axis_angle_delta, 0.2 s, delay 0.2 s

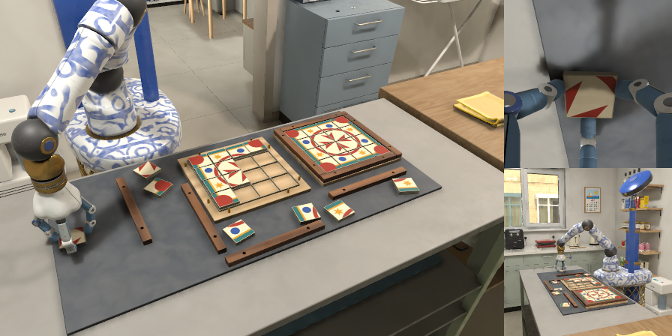R 471 -181 24, 0 -1 -100, 55 83 -1, 48, tips 0 -34 147, 30 21 147, -22 13 145. Base. Camera 1181 -119 680, -70 37 -61, 46 89 1

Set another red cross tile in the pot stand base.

position: 0.0 0.0 1.2; gripper: 3.4; thumb: 0.0 0.7 -0.2; index: -0.8 -0.9 -0.2; middle: 0.3 -0.2 -0.1
base: 0.0 0.0 0.0
